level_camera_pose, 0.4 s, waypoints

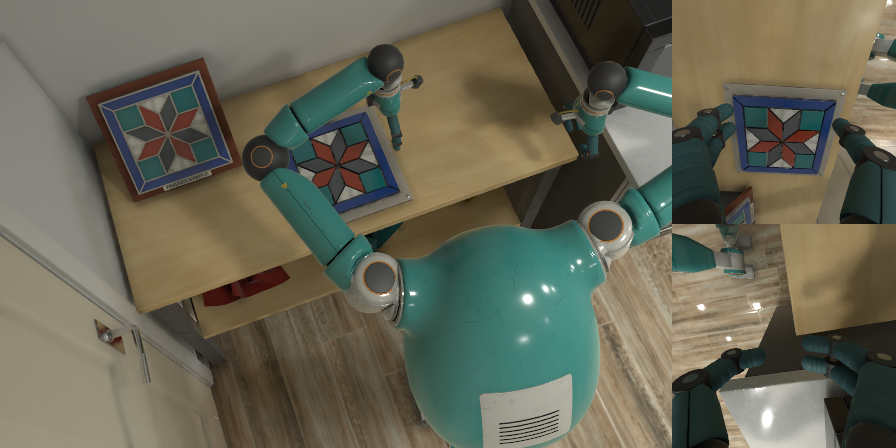R 434 1500 767, 0 100 -1, -21 1 98, 35, tips 0 -27 129, 12 25 131, -12 25 131. L 18 1494 823, 0 100 0, 34 0 -94, 110, tips 0 64 145, 12 -63 147, -12 -63 147. Base. Camera 1649, -6 93 36, 100 6 0
R608875442500600499479501598035t500500500i500500500m500500500 L505873456500600500534500406110t500500500i500500500m500500500 B500500500

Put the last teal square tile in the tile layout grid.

done
